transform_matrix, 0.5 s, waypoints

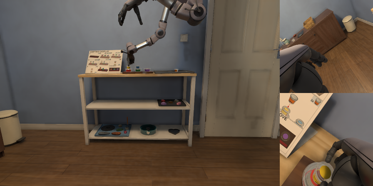R 435 -409 875, 7 0 -100, -3 -100 0, 25, tips 15 20 108, 23 74 110, 5 45 63, -12 43 56, -28 40 51. L 347 286 1141, 0 0 -100, -100 0 0, 96, tips 15 12 123, 26 -105 124, 5 -106 125, -16 -106 122, -40 -102 103. Base. Camera 279 1209 913, 3 -98 -20, -100 -2 -2
right matrix: 0.997 -0.030 0.073 0.435 -0.031 -1.000 0.002 -0.409 0.073 -0.004 -0.997 0.875; gripper: 0.025; thumb: 0.015 0.020 0.108; index: 0.023 0.074 0.110; middle: 0.005 0.045 0.063; ring: -0.012 0.043 0.056; little: -0.028 0.040 0.051
left matrix: 0.001 -1.000 0.001 0.347 -1.000 -0.001 -0.001 0.286 0.001 -0.001 -1.000 1.141; gripper: 0.096; thumb: 0.015 0.012 0.123; index: 0.026 -0.105 0.124; middle: 0.005 -0.106 0.125; ring: -0.016 -0.106 0.122; little: -0.040 -0.102 0.103
base: 0.000 0.000 0.000

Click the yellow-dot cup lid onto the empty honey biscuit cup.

right matrix: 0.997 -0.040 0.063 0.436 -0.040 -0.999 0.011 -0.408 0.062 -0.014 -0.998 0.877; gripper: 0.010; thumb: 0.018 0.045 0.100; index: 0.021 0.051 0.099; little: -0.028 0.040 0.052
left matrix: 0.001 -1.000 0.000 0.346 -1.000 -0.001 0.000 0.287 0.000 0.000 -1.000 1.141
